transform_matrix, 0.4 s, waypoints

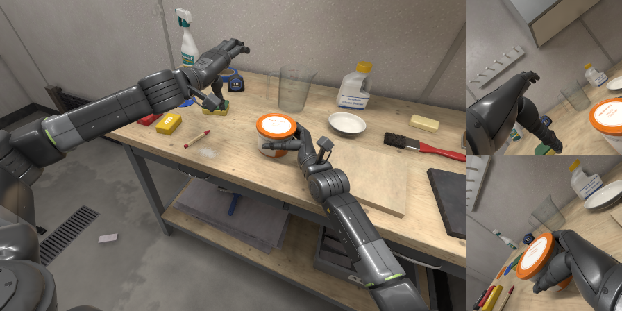R 624 166 963, 20 97 -12, 98 -20 4, 96, tips 6 -9 123, 20 108 122, 3 105 125, -13 104 121, -28 101 104. L 601 288 1115, 73 -15 -67, -66 13 -74, 96, tips 15 31 112, 21 -124 112, 4 -125 114, -12 -125 110, -29 -121 89. Camera 91 40 1383, 65 33 -69, 44 -90 -2
right matrix: -0.016 0.979 0.204 0.624 0.124 -0.200 0.972 0.166 0.992 0.041 -0.118 0.963; gripper: 0.096; thumb: 0.006 -0.009 0.123; index: 0.020 0.108 0.122; middle: 0.003 0.105 0.125; ring: -0.013 0.104 0.121; little: -0.028 0.101 0.104
left matrix: -0.198 -0.659 0.725 0.601 -0.980 0.130 -0.149 0.288 0.004 -0.741 -0.672 1.115; gripper: 0.096; thumb: 0.015 0.031 0.112; index: 0.021 -0.124 0.112; middle: 0.004 -0.125 0.114; ring: -0.012 -0.125 0.110; little: -0.029 -0.121 0.089

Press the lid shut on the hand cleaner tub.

right matrix: -0.022 0.979 0.204 0.623 0.125 -0.199 0.972 0.165 0.992 0.047 -0.118 0.963; thumb: 0.006 -0.010 0.123; index: 0.019 0.110 0.121; middle: 0.003 0.108 0.124; ring: -0.012 0.106 0.121; little: -0.028 0.104 0.102
left matrix: -0.197 -0.660 0.725 0.601 -0.980 0.129 -0.148 0.289 0.004 -0.740 -0.673 1.116; middle: 0.004 -0.125 0.113; little: -0.028 -0.120 0.089
